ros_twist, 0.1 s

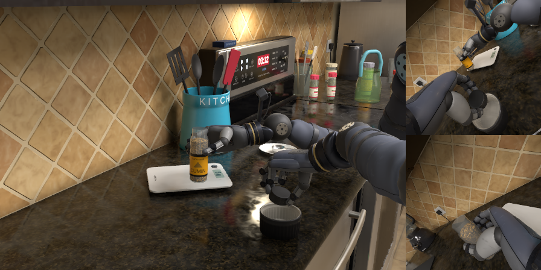R 530 -403 1050, 78 59 -23, 60 -80 0, 35, tips 16 20 124, 21 69 125, 4 71 125, -12 71 122, -28 87 110. L 392 -218 1002, 18 -26 -95, -55 77 -31, 35, tips 15 -20 124, 24 -71 125, 6 -69 125, -10 -43 56, -22 -42 50. Camera 740 573 1395, -21 -93 -30, -98 22 0

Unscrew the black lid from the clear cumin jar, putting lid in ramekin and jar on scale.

right_twist: {linear: {x: 0.054, y: -0.214, z: 0.001}, angular: {x: 0.00, y: -0.01, z: -0.59}}
right_gripper: {position: 0.021}
right_thumb: {thumb_x: 0.000, thumb_y: 0.000, thumb_z: 0.000}
right_index: {index_x: 0.000, index_y: 0.000, index_z: 0.000}
right_middle: {middle_x: 0.000, middle_y: 0.000, middle_z: 0.000}
right_ring: {ring_x: 0.000, ring_y: 0.000, ring_z: 0.000}
right_little: {little_x: 0.000, little_y: 0.000, little_z: 0.000}
left_twist: {linear: {x: 0.000, y: 0.000, z: 0.000}, angular: {x: 0.00, y: 0.00, z: 0.00}}
left_gripper: {position: 0.020}
left_thumb: {thumb_x: 0.000, thumb_y: 0.000, thumb_z: 0.000}
left_index: {index_x: 0.000, index_y: 0.000, index_z: 0.000}
left_middle: {middle_x: 0.000, middle_y: 0.000, middle_z: 0.000}
left_ring: {ring_x: 0.000, ring_y: 0.000, ring_z: 0.000}
left_little: {little_x: 0.000, little_y: 0.000, little_z: 0.000}
